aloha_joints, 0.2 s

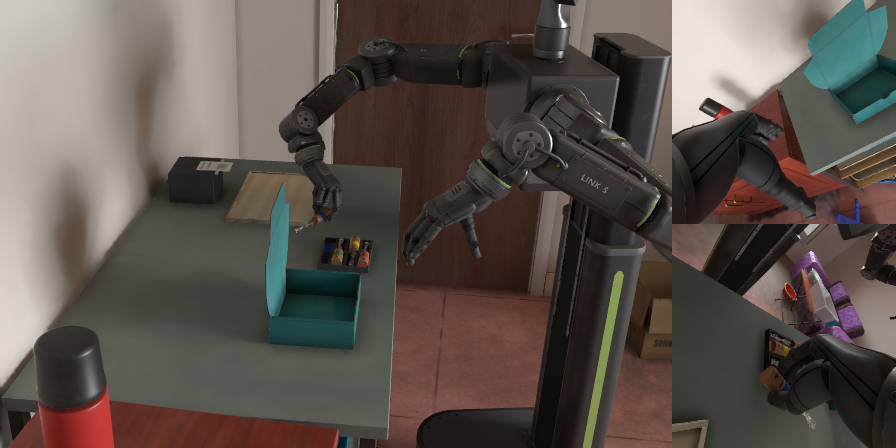R joints 85 42 -106 90 128 -64 -107, 466 -120 58, 14 15 -98, -72 69 0, 16, tips 13 23 105, 20 52 106, 6 52 105, -8 35 47, -18 35 43. L joints -58 64 85 127 86 -81 11, 335 459 254, 0 0 -100, -100 0 0, 81, tips 13 10 103, 18 -89 104, 3 -90 105, -11 -90 102, -24 -88 86. Torso joints 698. Base. Camera 587 1511 787, -8 -91 -42, -100 8 2
[-1.008, 1.109, 1.477, 2.221, 1.499, -1.414, 0.192, 1.00, 0.013, 0.010, 0.103, 0.018, -0.089, 0.104, 0.003, -0.090, 0.105, -0.011, -0.090, 0.102, -0.024, -0.088, 0.086, 1.491, 0.731, -1.848, 1.572, 2.227, -1.112, -1.872, 0.20, 0.013, 0.023, 0.105, 0.020, 0.052, 0.106, 0.006, 0.052, 0.105, -0.008, 0.035, 0.047, -0.018, 0.035, 0.043, 0.698, 0.000, 0.000, 0.000]

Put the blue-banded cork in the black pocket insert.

[-1.007, 1.111, 1.480, 2.219, 1.502, -1.418, 0.192, 1.00, 0.013, 0.010, 0.103, 0.018, -0.089, 0.104, 0.003, -0.090, 0.105, -0.011, -0.090, 0.102, -0.024, -0.088, 0.086, 1.495, 0.538, -1.872, 1.436, 2.253, -1.302, -2.129, 0.01, 0.013, 0.034, 0.102, 0.020, 0.047, 0.103, 0.005, 0.048, 0.104, -0.008, 0.034, 0.048, -0.018, 0.035, 0.043, 0.697, 0.000, 0.000, 0.000]
